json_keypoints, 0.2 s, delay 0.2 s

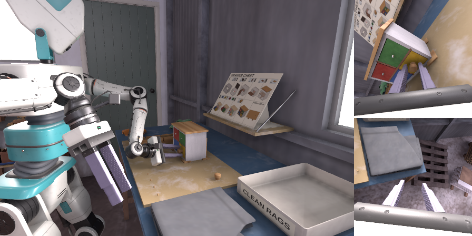R 451 -363 183, 45 -14 -88, 0 -99 15, 55. L 559 204 53, 70 66 -27, 26 -59 -76, 33. Base. Camera 601 -770 448, -5 97 -22, 100 5 0
{"right": {"points": [396.7, -346.3, 288.6, 450.9, -326.0, 177.1, 450.9, -399.6, 188.6]}, "left": {"points": [474.6, 125.0, 85.5, 566.0, 188.1, 32.8, 552.5, 219.2, 73.1]}, "base": [0.0, 0.0, 0.000]}

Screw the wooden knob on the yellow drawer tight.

{"right": {"points": [396.6, -346.2, 288.6, 450.8, -325.9, 177.0, 450.8, -399.5, 188.5]}, "left": {"points": [460.1, 157.2, 103.2, 567.9, 180.9, 49.1, 547.3, 229.1, 55.0]}, "base": [-0.1, 0.0, 0.000]}
